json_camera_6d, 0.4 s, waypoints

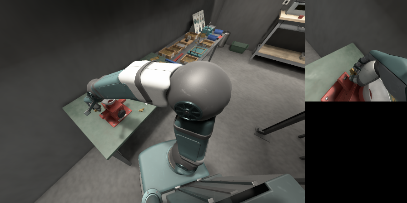R -314 44 581, 0 61 79, -87 -38 30, 9, tips 15 34 124, 21 58 125, 4 59 125. Base. Camera 648, 0 -61 -79
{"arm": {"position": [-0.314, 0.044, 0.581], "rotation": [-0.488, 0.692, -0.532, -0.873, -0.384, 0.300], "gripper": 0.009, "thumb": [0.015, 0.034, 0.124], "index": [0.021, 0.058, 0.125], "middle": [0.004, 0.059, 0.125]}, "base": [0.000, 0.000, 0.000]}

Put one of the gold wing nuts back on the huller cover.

{"arm": {"position": [-0.314, 0.059, 0.603], "rotation": [-0.489, 0.693, -0.529, -0.872, -0.386, 0.301], "gripper": 0.000, "thumb": [0.015, 0.046, 0.120], "index": [0.021, 0.052, 0.123], "middle": [0.005, 0.053, 0.123]}, "base": [0.000, 0.000, 0.000]}
